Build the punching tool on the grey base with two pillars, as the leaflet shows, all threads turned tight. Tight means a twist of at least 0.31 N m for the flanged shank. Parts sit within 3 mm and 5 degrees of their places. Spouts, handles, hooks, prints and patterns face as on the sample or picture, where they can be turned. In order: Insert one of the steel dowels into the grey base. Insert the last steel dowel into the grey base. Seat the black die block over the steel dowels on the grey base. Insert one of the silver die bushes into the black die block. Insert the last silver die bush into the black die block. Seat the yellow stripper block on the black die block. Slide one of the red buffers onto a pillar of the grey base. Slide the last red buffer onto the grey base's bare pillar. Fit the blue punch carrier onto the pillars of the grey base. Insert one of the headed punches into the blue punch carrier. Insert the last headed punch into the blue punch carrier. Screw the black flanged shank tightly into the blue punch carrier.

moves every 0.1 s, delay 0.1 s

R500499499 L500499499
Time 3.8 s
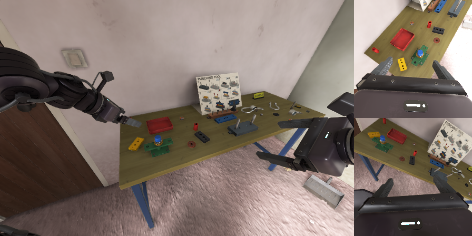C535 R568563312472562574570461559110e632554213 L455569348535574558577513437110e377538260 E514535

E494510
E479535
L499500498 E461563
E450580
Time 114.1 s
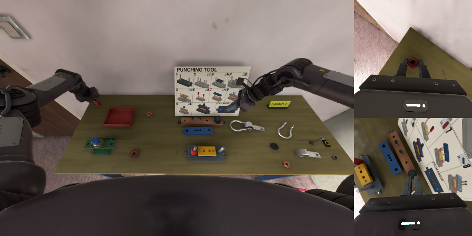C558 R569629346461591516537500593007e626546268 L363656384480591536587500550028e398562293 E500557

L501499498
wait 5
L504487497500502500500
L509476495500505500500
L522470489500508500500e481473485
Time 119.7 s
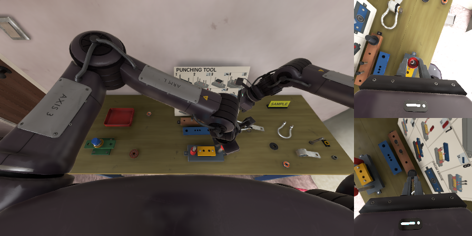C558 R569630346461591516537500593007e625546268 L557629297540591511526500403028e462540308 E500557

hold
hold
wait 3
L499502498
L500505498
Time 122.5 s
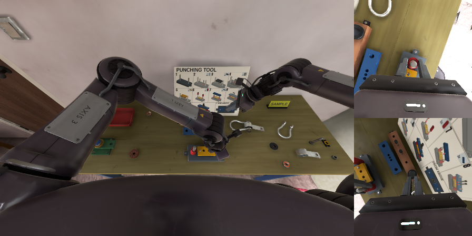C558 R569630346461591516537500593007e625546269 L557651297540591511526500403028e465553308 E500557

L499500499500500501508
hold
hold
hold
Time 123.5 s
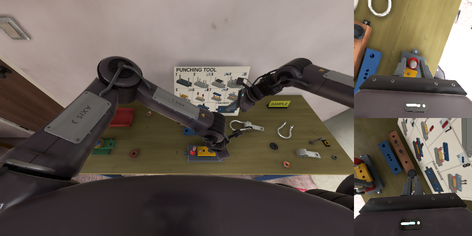C558 R570629346461591516539500592007e625546268 L557649297539591511526500403036e465551308 E500557

R535493499500508500500 L498469500500501500519e495480500
R537500500500509500500 L493476508500502500500
R531506500500508500500 L487486517500503500500
R520508500500505500500 L479496529500505500500
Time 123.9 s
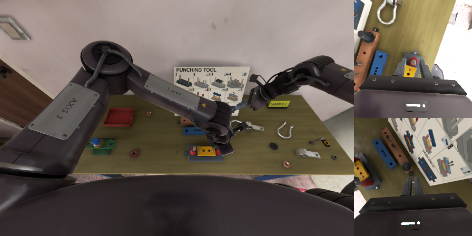C558 R583627347463590521549500587007e628547262 L555637299539591510525500403036e462544309 E500557

R509507500500503499500 L473504537500506501500
R502504499 L470511539500507501500
L471515538500507501500
L474519535500506501500
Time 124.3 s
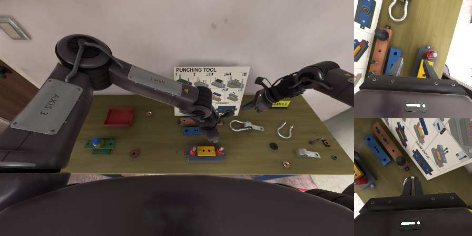C558 R589630347464591522553500585007e628548259 L545638313539592507516500401055e450542310 E500557

L476523533500506501500
L480526526500506501500
L485526518500505501500
L491521509500503500500
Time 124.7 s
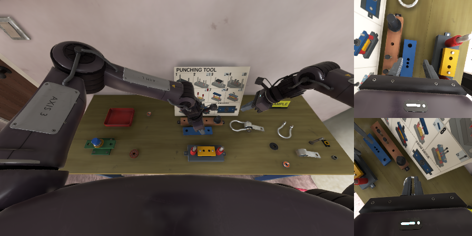C558 R589630346464591522553500585007e629548259 L535648328538592503506500400055e445546311 E500557

R499499499 L496514503501502500500
L498506500
L499501499500500500500
hold
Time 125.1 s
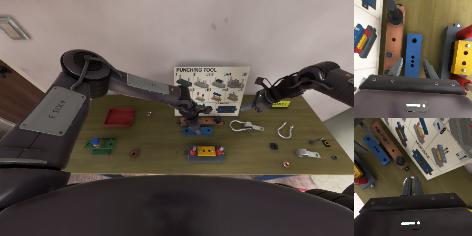C558 R589630346464591522553500585007e629548259 L533655330538593502503501400055e446550311 E500557

hold
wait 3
R498499498
hold
hold
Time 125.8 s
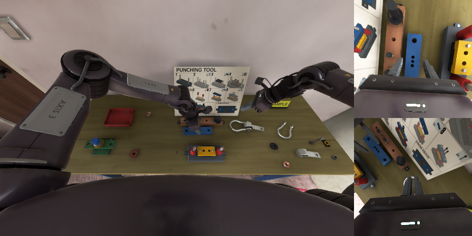C558 R589630346464591522553500585007e629548259 L533655331538593501503500400055e445550311 E500557

hold
L499506499
L499513499
L499516498
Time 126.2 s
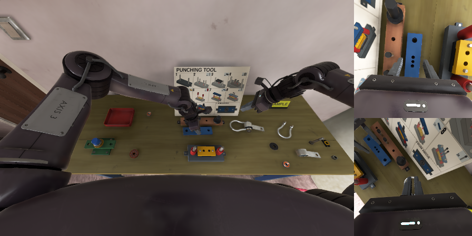C558 R589630346464591522553500585007e629548259 L533657331538593501503500400055e446551311 E500557

L499515499
L499511499
L499507499
hold
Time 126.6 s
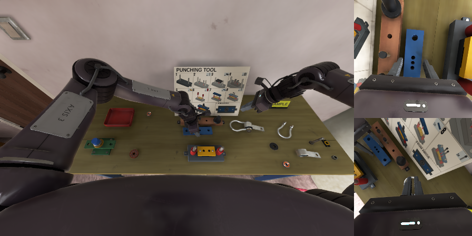C558 R589630346464591522553500585007e629548259 L533663330538593501503500400055e447555311 E500557

L499500499
L499499499500500500460
L499499499500500500460
L499499499500500500460
L499499499500500500460
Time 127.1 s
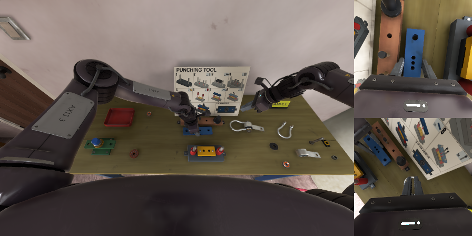C558 R589630346464591522553500585007e629548259 L533664331538593501503500400046e448556311 E500557

L499499499500500500490
L499499499500500500490
L499499499500500500490
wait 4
L500488495
L501475490500501500500
L505461481
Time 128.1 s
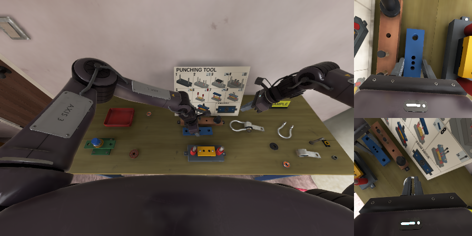C558 R589630346464591522553500585007e629548259 L533661329537593501503500400046e447555310 E500557

L505454470e494472499
L506453463501501499500e495473498
L507457463e498475497
L507463462500501499500
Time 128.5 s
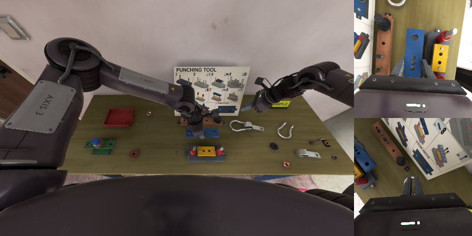C558 R589630346464591522553500585007e629548259 L535644316537593501502501400046e444544310 E500557

L507468463
L506476467499501500500
L505484472
L504495478500501499500
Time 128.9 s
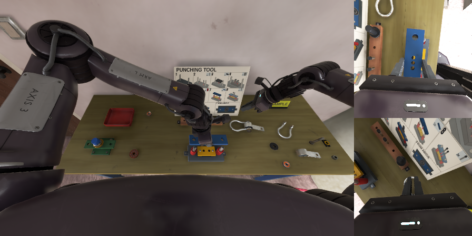C558 R589630346464591522553500585007e629548259 L539632302537593500501500400046e445536309 E500557

L502503485
L500507491
L499507496
L499503499
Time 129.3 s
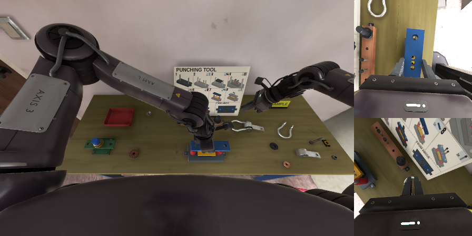C558 R589630346464591522553500585007e628548259 L540635296538593500500500400046e447537309 E500557

hold
hold
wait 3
L498500499
L498502498
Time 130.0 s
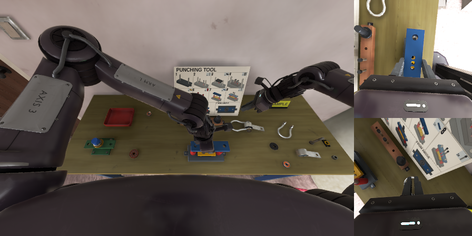C558 R589630346464591522553500585007e628548259 L540636297538593500500500400046e448538310 E500557

L499503498
L499503498
L499505499
L499506499
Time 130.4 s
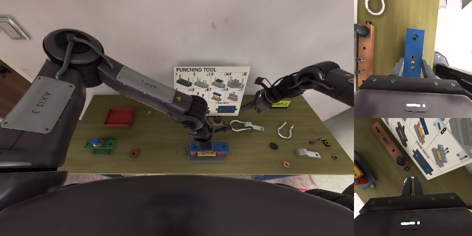C558 R589630346464591522553500585007e628548259 L540638296538593500500500400046e448540310 E500557

L498508499
L498509499
L499508498
L499506498
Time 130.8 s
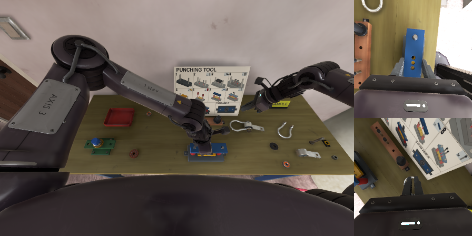C558 R589630346464591522553500585007e628548259 L540643296538593500500500400046e449543310 E500557

L498504499
L498502499
L498501499
L498501499
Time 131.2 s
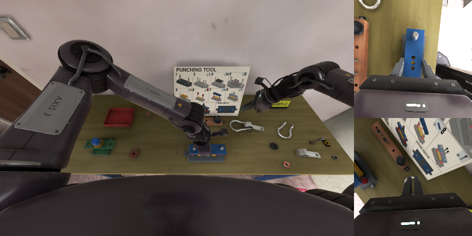C558 R589630346464591522553500585007e628548259 L540646296538593500500500400046e450545310 E500557

L498502499
hold
hold
L498500499
L499500499500500500510
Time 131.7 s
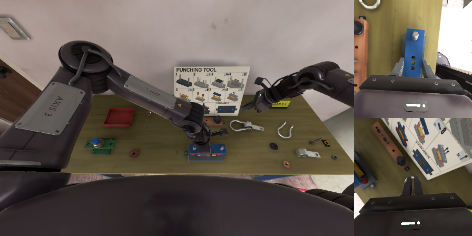C558 R589630347464591522553500585007e628548259 L540646297538593500500500400046e450545311 E500557

L499500499500500500507
hold
hold
hold
hold
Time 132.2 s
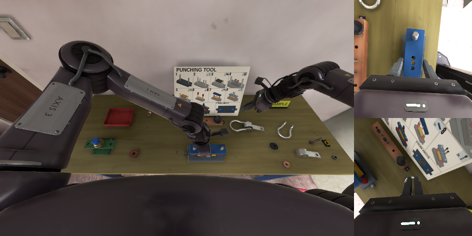C558 R589630347464591522553500585007e629548259 L540647297538593500500500400053e450545311 E500557

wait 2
L499490499
L498482501500498500482
L496482512501494500500
L493486523500489500500e492490499
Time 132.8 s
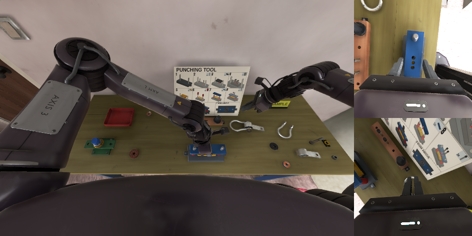C558 R589630346464591522553500585007e629548259 L540643297538593500501500400053e449543310 E500557

L490490532500485500500
L488494537500484500500
L487497540500483500500
L487499540500483500500
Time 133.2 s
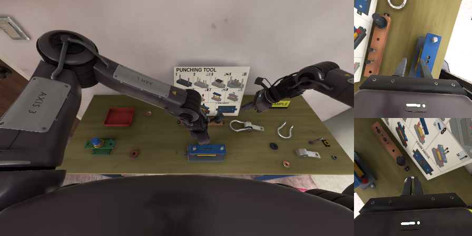C558 R589630347464591522553500585007e629548259 L536638310537593508521500402035e444540310 E500557

L487501539501483500500
L488502539501483500500
L488503539500483500500
L487504539500483500500
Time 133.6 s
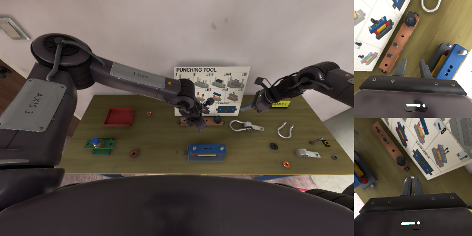C558 R589630346464591522553500585007e629548259 L531639328533593518546500411035e440542310 E500557

L488507535500484500500
L489508531501485500500
L492508520501489500500
L496507511501494500500
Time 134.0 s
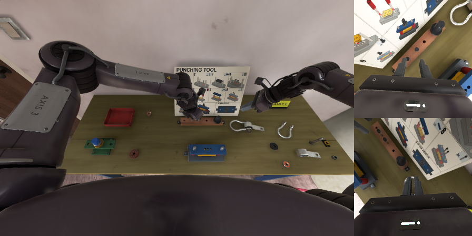C558 R589630346464591522553500585007e629548259 L526642344528593525566500425035e441545310 E500557

L498504503500497500500
L499501500
hold
hold
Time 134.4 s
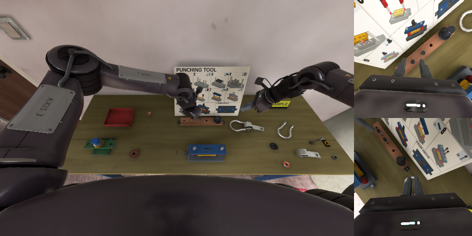C558 R589630346464591522553500585007e629548259 L525644347526593527571500429035e441547311 E500557

hold
L499505499
L499512499
L499516499e506507500
L499516499
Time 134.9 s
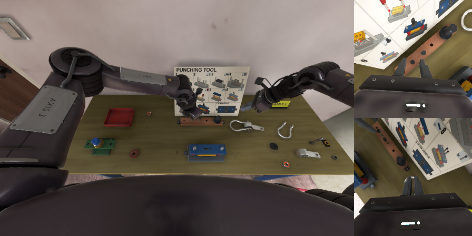C558 R589630346464591522553500585007e629548259 L525647347526593527571500429035e442549311 E500557

L499511499
L499506499
L499502499
hold
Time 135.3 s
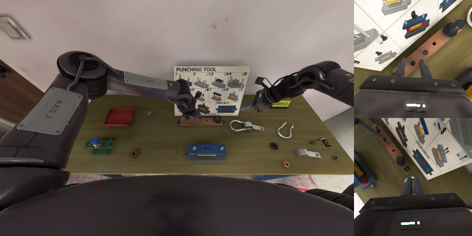C558 R589629346464591522553500585007e629548259 L525652347526593527571500429035e444551311 E500557

R499499499
L499499499500500500465
hold
hold
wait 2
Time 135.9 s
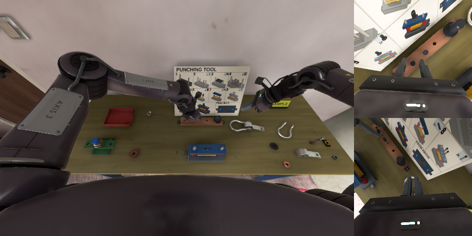C558 R589629346464591522553500585007e629548259 L525652347526593526571500429028e444551311 E500557

hold
hold
hold
L499489499
L500480498
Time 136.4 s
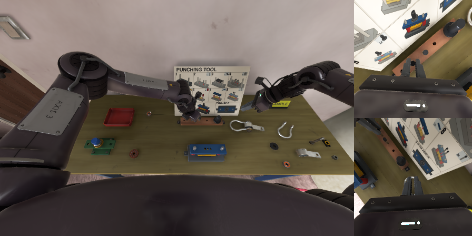C558 R589629346464591522553500585007e629548259 L525652347526593526571500429013e444551311 E500557

L501475490
L503475480
L506476468
L508478458
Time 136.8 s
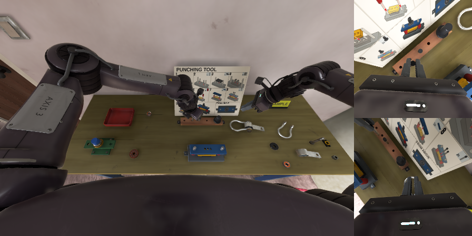C558 R589629346464591522553500585007e629548259 L526643343526593527571500429013e442545310 E500557

L509479453
L510481452
L510483451e514491499
L510486451e518492499
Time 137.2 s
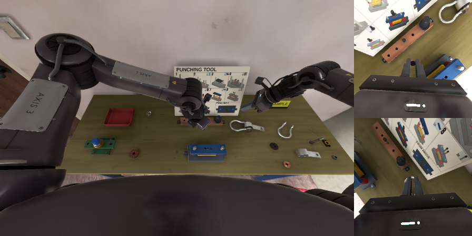C558 R589629346464591522553500585007e629548259 L531634324526593527571500429013e444541310 E500557

L509489455e521493498
L508492460
L506496467
L505500474
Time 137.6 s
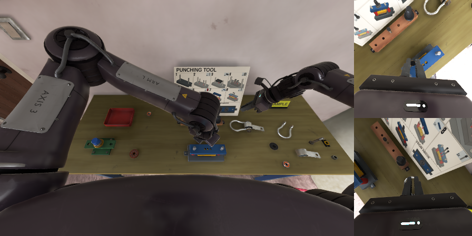C558 R589630347464591522553500585007e628548260 L535629305526593527571500429013e452538309 E500557

L503504484
L500505492
L499504497
hold
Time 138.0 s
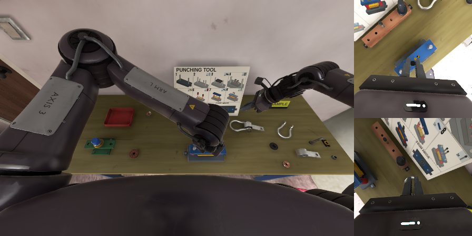C558 R589630347464591522553500585007e628548260 L536631298526593527571500429013e457539309 E500557

hold
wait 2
L499501499
L498504499
L498505499
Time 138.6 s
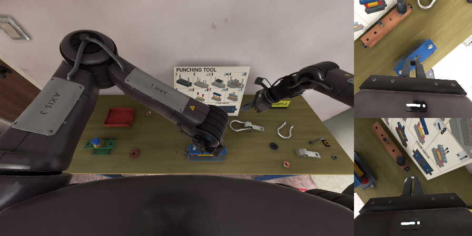C558 R589630347464591522553500585007e628548260 L537632297526593526571500429013e457540309 E500557

L499504499
L499504499
L499504499
hold
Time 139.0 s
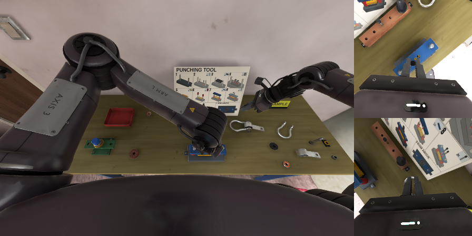C558 R589630347464591522553500585007e628548259 L536634297526593526571500429013e457541309 E500557

L499500499
hold
hold
L499507499
L499515499
